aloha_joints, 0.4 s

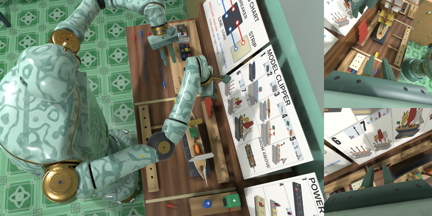R joints 89 -10 -70 56 85 -116 -71, 614 59 210, 41 -9 -91, -21 -98 1, 24. L joints 61 66 -44 117 -100 83 -57, 457 215 237, 17 -64 -75, -97 -25 -1, 24. Torso joints 310. Base. Camera 373 -375 1225, 2 37 -93, 99 -14 -3
[1.063, 1.154, -0.771, 2.035, -1.752, 1.448, -0.992, 0.22, 1.549, -0.179, -1.222, 0.972, 1.477, -2.033, -1.231, 0.22, 0.310, 0.000, 0.000, 0.000]

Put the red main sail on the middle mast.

[1.063, 1.154, -0.771, 2.035, -1.751, 1.448, -0.992, 0.22, 1.510, -0.162, -1.242, 1.012, 1.450, -2.013, -1.215, 0.22, 0.310, 0.000, 0.000, 0.000]
